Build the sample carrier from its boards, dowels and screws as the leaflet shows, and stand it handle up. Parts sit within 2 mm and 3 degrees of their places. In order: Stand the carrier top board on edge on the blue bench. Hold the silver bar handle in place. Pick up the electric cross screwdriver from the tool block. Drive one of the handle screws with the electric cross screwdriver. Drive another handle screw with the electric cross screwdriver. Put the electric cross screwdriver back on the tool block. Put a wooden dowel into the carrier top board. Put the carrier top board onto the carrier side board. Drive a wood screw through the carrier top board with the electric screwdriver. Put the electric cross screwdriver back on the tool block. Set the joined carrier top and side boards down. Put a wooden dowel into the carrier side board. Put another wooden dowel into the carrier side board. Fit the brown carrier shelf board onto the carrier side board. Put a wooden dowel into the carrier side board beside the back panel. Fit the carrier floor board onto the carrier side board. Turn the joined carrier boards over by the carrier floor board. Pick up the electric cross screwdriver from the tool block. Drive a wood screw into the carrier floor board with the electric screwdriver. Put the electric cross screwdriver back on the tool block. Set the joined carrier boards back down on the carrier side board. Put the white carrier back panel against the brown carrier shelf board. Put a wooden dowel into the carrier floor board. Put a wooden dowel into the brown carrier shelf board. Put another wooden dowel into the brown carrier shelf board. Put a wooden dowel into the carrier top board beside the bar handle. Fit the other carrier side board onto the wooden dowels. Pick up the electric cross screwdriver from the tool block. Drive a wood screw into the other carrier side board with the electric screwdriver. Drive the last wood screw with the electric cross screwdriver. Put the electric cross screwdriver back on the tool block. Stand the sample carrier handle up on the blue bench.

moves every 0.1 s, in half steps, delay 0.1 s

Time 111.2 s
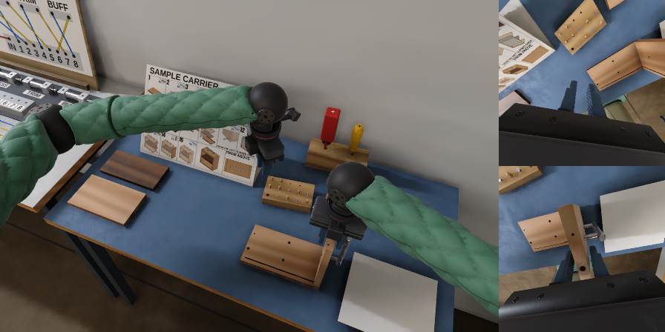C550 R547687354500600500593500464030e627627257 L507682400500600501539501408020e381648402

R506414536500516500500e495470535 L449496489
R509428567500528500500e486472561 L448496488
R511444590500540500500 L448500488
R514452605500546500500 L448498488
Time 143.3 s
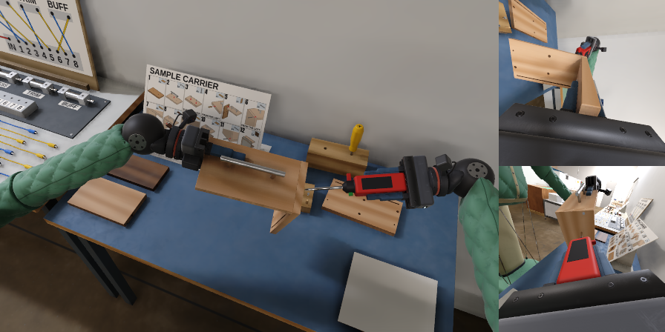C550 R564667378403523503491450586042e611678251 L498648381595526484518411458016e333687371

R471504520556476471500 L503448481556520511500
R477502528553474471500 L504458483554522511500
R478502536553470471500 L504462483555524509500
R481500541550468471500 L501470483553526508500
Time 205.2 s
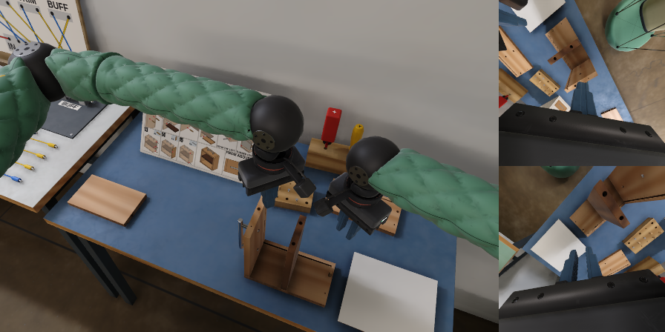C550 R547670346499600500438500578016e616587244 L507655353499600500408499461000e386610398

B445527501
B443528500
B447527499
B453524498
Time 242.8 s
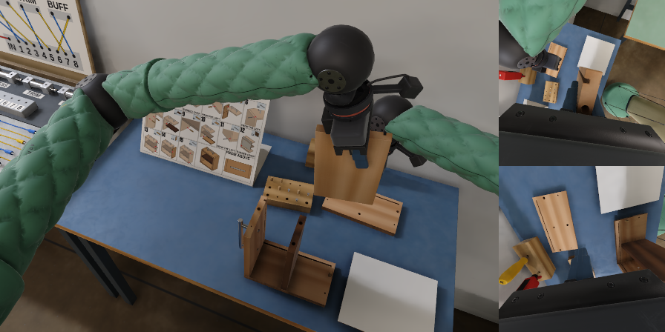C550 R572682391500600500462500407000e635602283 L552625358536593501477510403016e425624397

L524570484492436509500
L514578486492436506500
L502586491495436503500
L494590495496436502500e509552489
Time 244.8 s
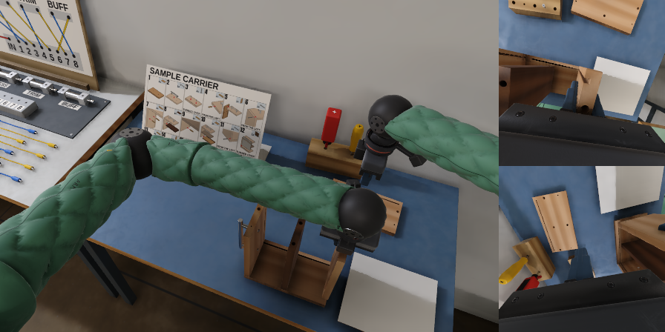C550 R572682391500600500462500407000e635602284 L554691354510597524593500464016e434654389

hold
hold
hold
L497504497
L497512497
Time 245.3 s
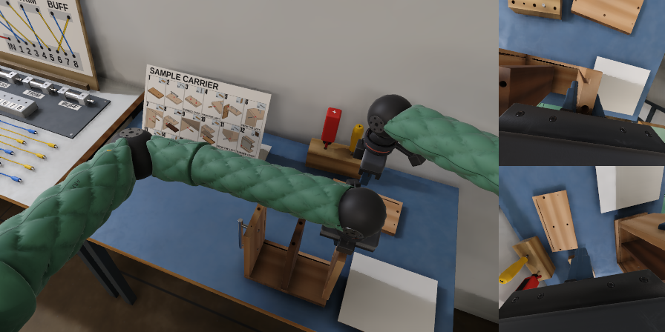C550 R572682391500600500462500407000e635602284 L554691354510597524593500464016e434654388

L497512497
L497506497
L497504497
L497504497
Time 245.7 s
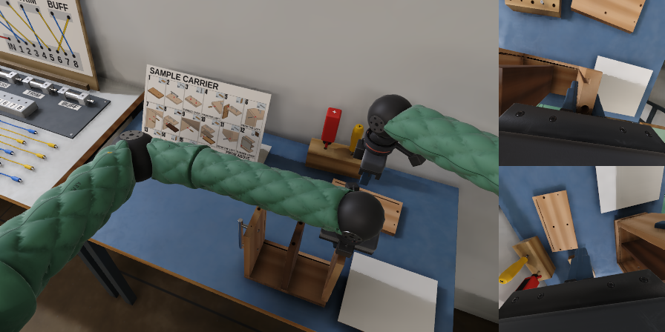C550 R572682391500600500462500407000e635602284 L554694353510597524593500464016e434656388

hold
hold
L498502499500502500500
L498508499
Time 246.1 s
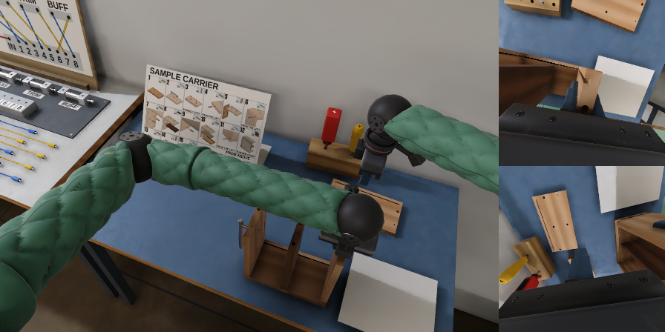C550 R572682391500600500462500407000e635602284 L554695353509597524593500463016e434656388

L498512499
L497516500
L497520500
L498522499
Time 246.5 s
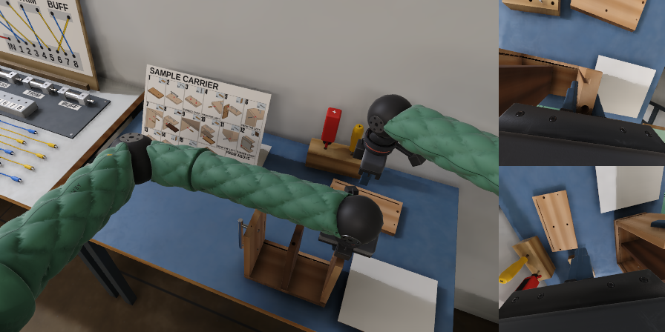C550 R571682391500600500462500407000e635602284 L554697353510597524593500463016e433657388

L498526499e500510497
L498530499e497512497
L497532500e497516495
L498534499e494518495
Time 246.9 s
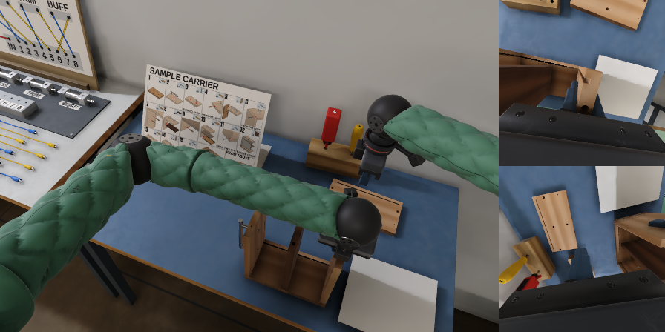C550 R571682391500600500462500407000e635602284 L554699353509597524593500463016e433657387

L498534499
hold
hold
hold
L496518499
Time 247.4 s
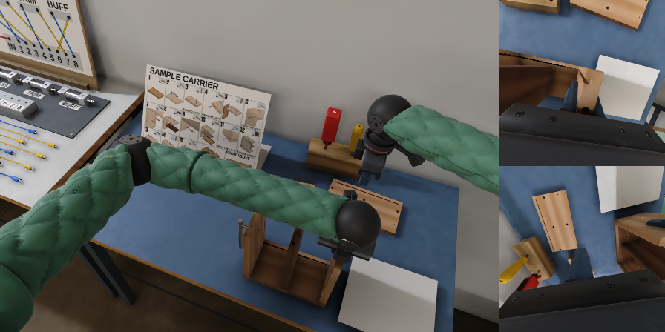C550 R571682391500600500462500407000e635602284 L554700353509597524593500463016e433658387

L496512499
L498508499
L497504497
L497502497
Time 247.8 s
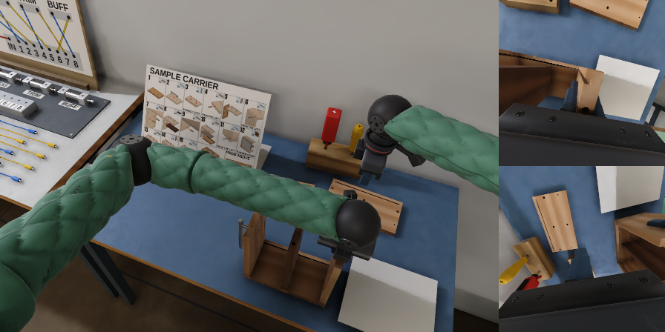C550 R572682391500600500462500407000e635602284 L554700353509597524593500463016e433658387

hold
hold
L497494497
hold
hold
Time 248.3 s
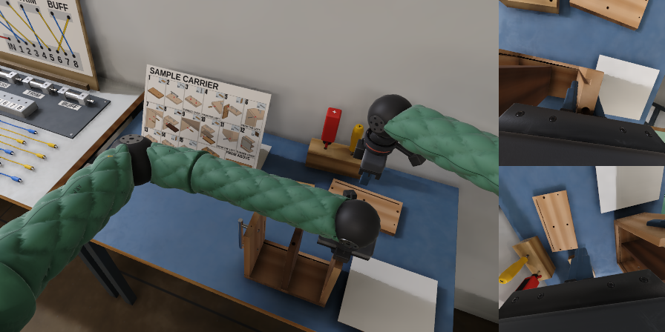C550 R572682391500600500462500407000e635602284 L554700353510597524593500463016e433658387

hold
R490488544500498500540 L497500497500500500510
R485478589500496500540 L497504497500500500507
R479474615500496500540e433504603
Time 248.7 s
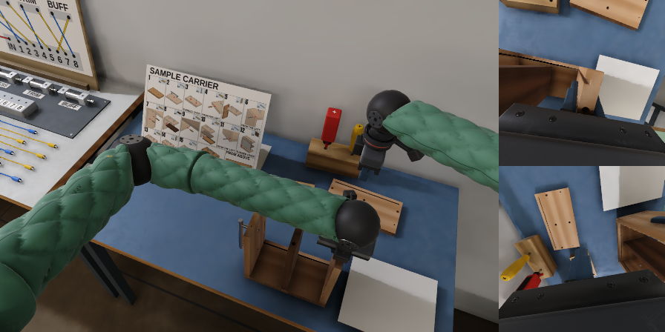C550 R570680400500600500464500407004e631602291 L554700353510596524593500463023e433658387

R481476617501496498540e431502596
R483476611501496498532e426506595
R484472609501496498500e421512595 L498504493499500502500
R482472610501496498500e413514594 L491506474488500505500
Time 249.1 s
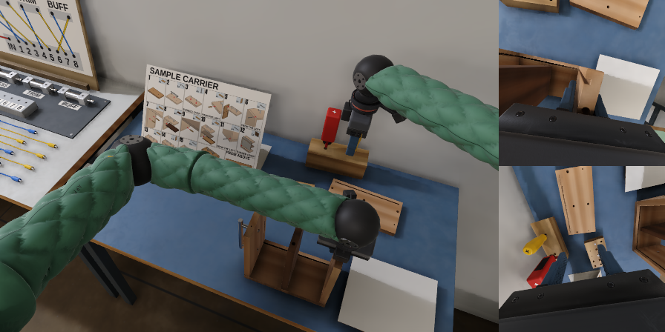C550 R567676424500600499466499406057e617601308 L554700353509597523593500463023e433658387

R482474610501496498500e405516595 L482508456477498509500
R480474611501496498500e395516595 L476508444470498511500
R481478607503496500500e390520591 L476506444470498511500
R484502585503496500500e399528577 L482504462481500507500
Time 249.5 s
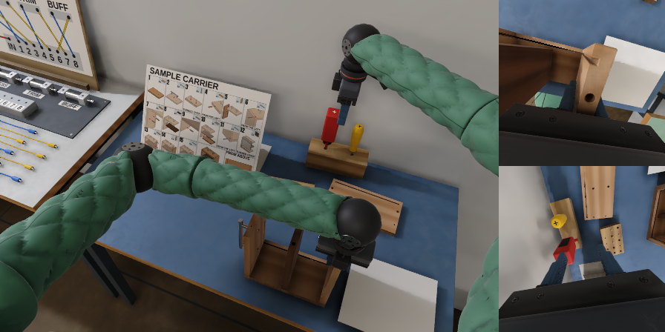C550 R564671447500600499469499405057e599601325 L550702343502600504593500464023e433664385

R488524561e412542568 L493500484492500504500
R494524532
L500500497500500500477
R501500498501500498500 L497502495
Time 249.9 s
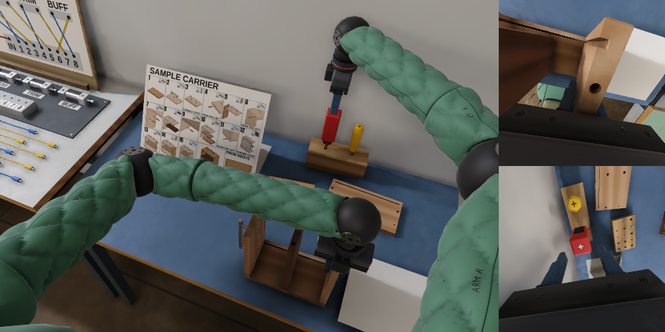C550 R563675455500600500470500405057e591605331 L550702342500600500593500463023e434665384

hold
hold
hold
hold
R497520497500496500500
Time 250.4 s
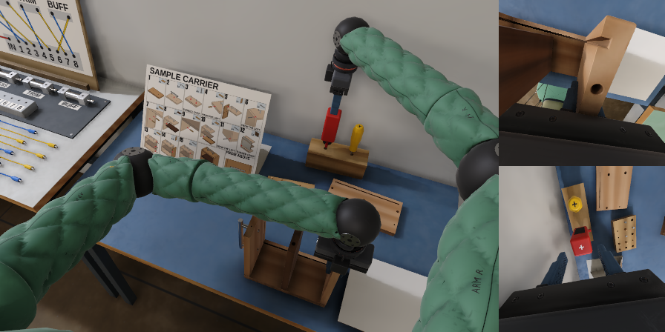C550 R563675456500600500470500405057e591605331 L549702341500600500593500464016e433665384

R497546497500492500500
R497572497
R498580499e467556517
R498582499e465556517
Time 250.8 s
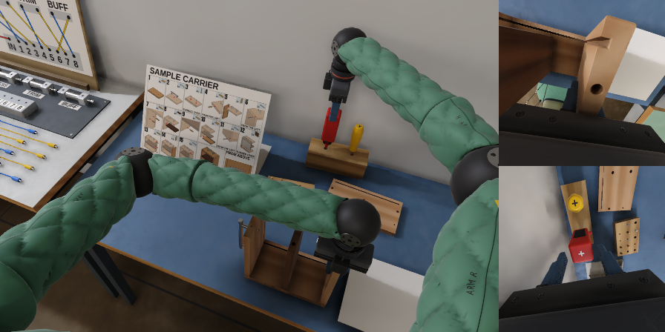C550 R563686456500600500473500404057e589612332 L549702341500600500593500464016e433665384

R497576497e463554519
R498554496
R500528497
R500510497 L498498496500500500500
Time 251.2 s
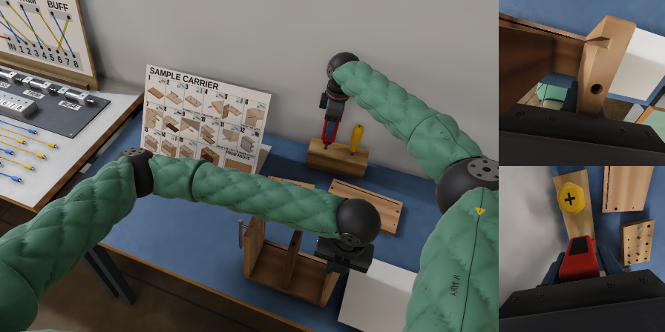C550 R563700456500600500473500404057e588618333 L549702341500600500593500464016e433666384

hold
R497496497
R497496497500500500460
R497496497500500500460
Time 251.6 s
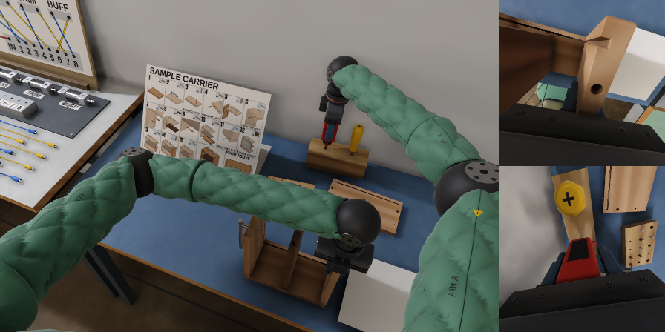C550 R563702455500600500473500404057e588619333 L549702341500600501593500464016e433665384

R498496499501500498460
R498496499501500498460
R498496499500500500490
R498496499500500500490
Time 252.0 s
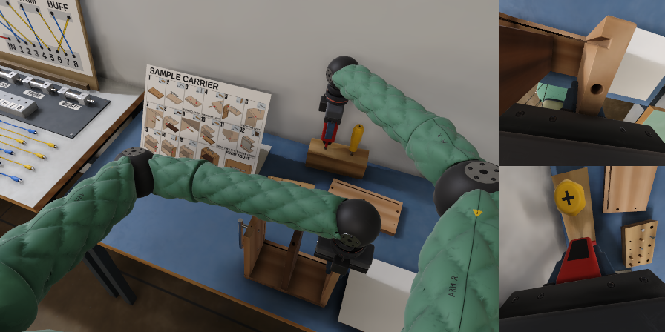C550 R563702456500600500473500404042e588619333 L549702341500600501593500464016e433666384

R498496499501500498490
hold
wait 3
R500458497 L489484501496500492500
R498420496 L479470506494500485500
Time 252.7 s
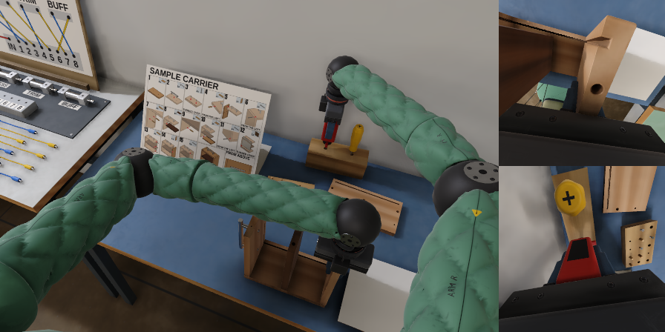C550 R563702456500600500473500404042e588618333 L549702341500600500593500464016e432666384

R497394495 L467456512492500478500
R492400488501506498500 L461454512491498474500
R477406465498526499500e504458498 L456452515490498471500
R460418438497548500500e523452482 L451452519489498470500
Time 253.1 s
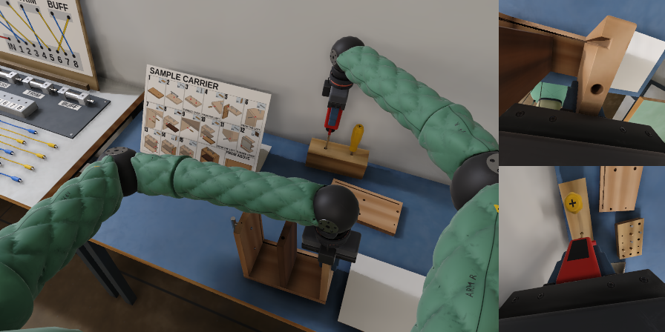C550 R562682454501600501470501405042e593608329 L543695343516599494592483464016e416667386

R453434419496560502500e532458474 L444450521487498468500
R450452414496564502500 L440452523487498466500
R450466414496566502500 L434456526485498464500
R447484414497566500500e525492479 L427458528485498464500
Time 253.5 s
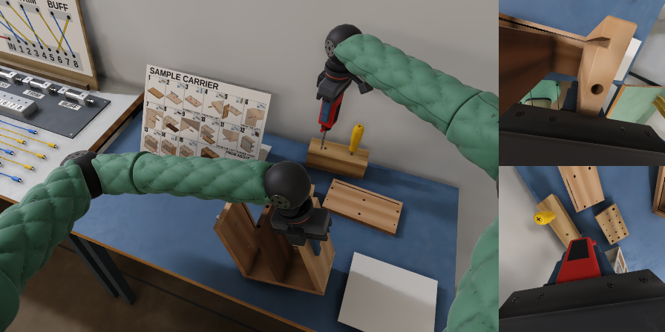C550 R554671440500600499438500422042e601599323 L534686347535593486586462466016e398670385

R448504415498566499500e522494480 L423464530485498464500
R448518415500566500500e520500483 L420470530485498464500
R451540415500566500500e520512483 L416476532484496463500
R456556422503562500500 L415482533484496463500
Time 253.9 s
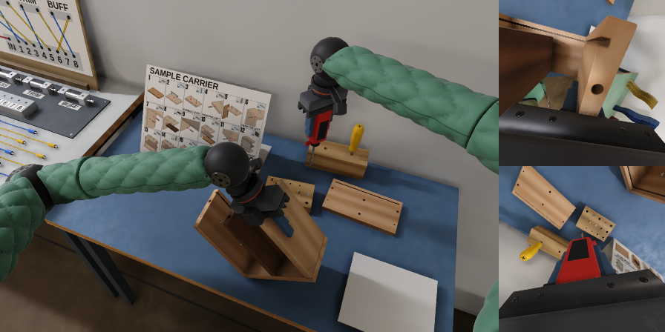C550 R543672423500600499409500459042e609595316 L519677353559578477572437470016e368675378

R468568445503544500500 L418488533486496467500
R483572465500528500500 L416492532486496467500e374496426
R494548482 L416492532487496468500
L416490532487498471500
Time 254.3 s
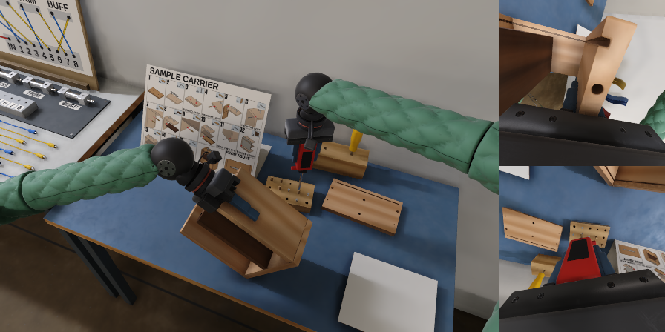C550 R536685411501600500400501491042e612600313 L501674360579553469549415480016e337677361

R501494496502500501500 L419494529486498476500
L422498528486498476500
L426504527488498477500
L430508525490500478500
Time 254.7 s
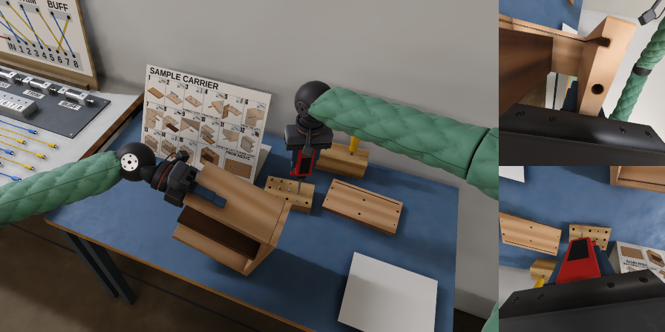C550 R536688410500600501400500493042e613601313 L482672368590525465523403491016e315679340

L437512526490500481500
L442512522491500482500
L452514517493500486500
L460512514495498491500
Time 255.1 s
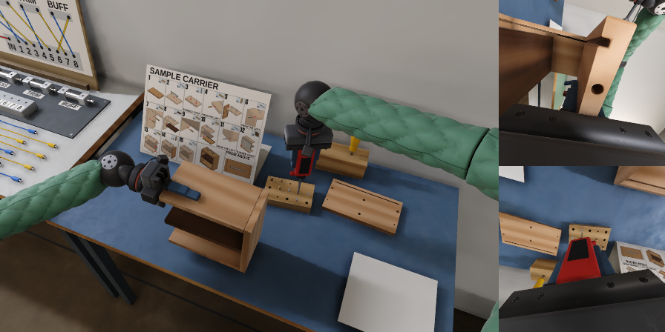C550 R536688410500600501400500493042e613602313 L469674373593503464503400499016e311687326

L476508506498500496500
hold
L498502499500500503500
hold
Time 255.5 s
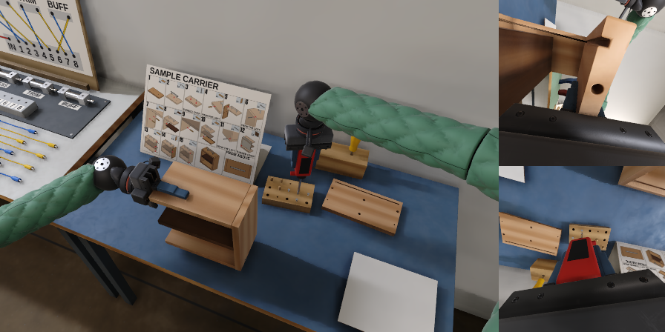C550 R536688410500600501400500493042e613602313 L465676374593499463499400500016e310688323

hold
hold
R501494496
R504494495
hold
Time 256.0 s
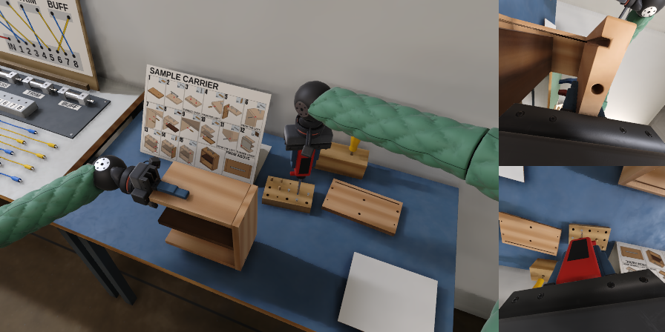C550 R536688410500600501400500493042e613602313 L465676374593499463499400500016e310688323

hold
R500496497
hold
R500504497
R498518496498500499500
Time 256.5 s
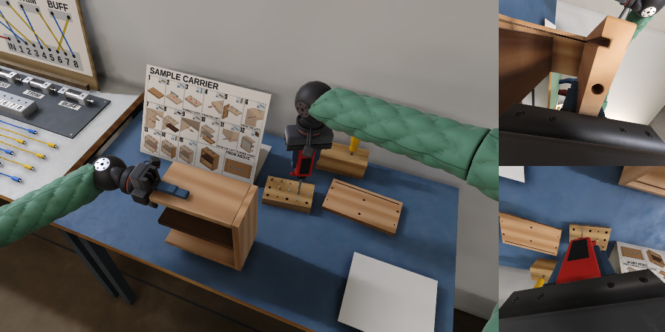C550 R536688410500600501400500493042e613602313 L465676374593499463499400500016e310688323

R498524496
R500518497e487512513
R503508497 Le502494510
R503502497
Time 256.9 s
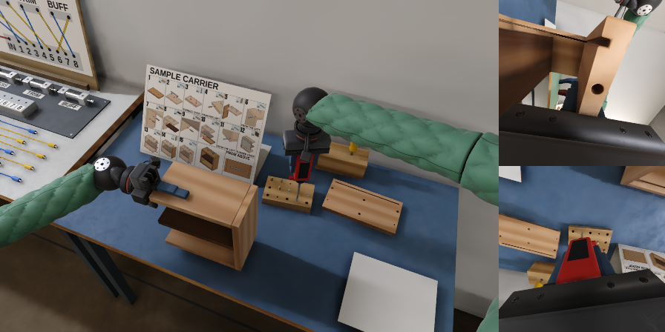C550 R536693410501600500400501493042e612604314 L465676374593499463499400500016e310688323

hold
R501504496
hold
hold
